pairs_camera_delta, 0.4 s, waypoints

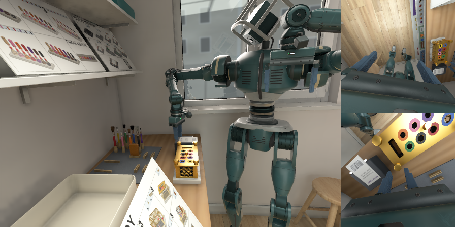R 42 126 989, 7 97 24, -49 24 -84, 33. L 382 -82 576, 6 97 24, -84 -8 54, 110. Base. Camera 517, -6 -97 -24

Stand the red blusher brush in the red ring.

R: position x=-32 y=-39 z=+0 rotation rx=-1.9 ry=-13.6 rz=-6.5 | L: position x=+0 y=+0 z=+0 | base forward=+0 left=+0 turn_left=+0.0
